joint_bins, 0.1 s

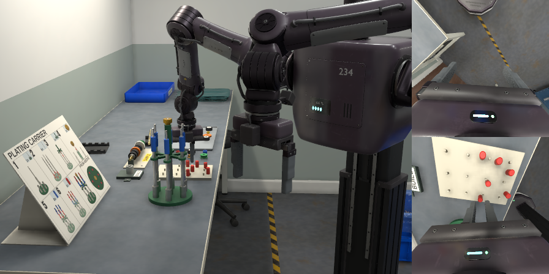R joints 135 52 100 103 38 16 54, 63 -632 77, 0 0 -100, -83 56 0, 21. L joints 129 17 -118 90 -75 37 158, 506 76 315, 0 0 -100, 0 100 0, 110. Torso joints 732. Base. Camera 1198 642 659, -67 -69 -28, -72 70 -1

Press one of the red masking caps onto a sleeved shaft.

128 128 128 128 128 128 128 48 128 128 128 128 128 128 128 255 128 128 128 128
